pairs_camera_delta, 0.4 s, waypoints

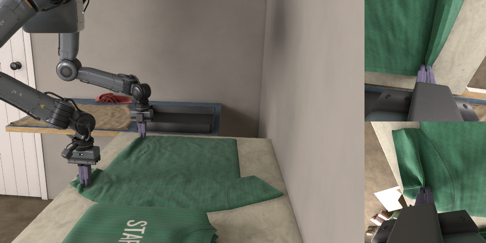R -324 202 1225, -1 96 28, 99 5 -14, 3. L -185 65 1709, 0 96 28, -99 -5 15, 3. Base. Camera 546, 0 -96 -27

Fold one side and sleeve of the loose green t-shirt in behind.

R: position x=+2 y=+2 z=+1 rotation rx=-0.6 ry=+0.2 rz=-0.5 grip=-1 | L: position x=+1 y=+2 z=+0 rotation rx=-0.3 ry=-0.5 rz=+0.1 grip=-2 | base forward=+0 left=+0 turn_left=+0.0
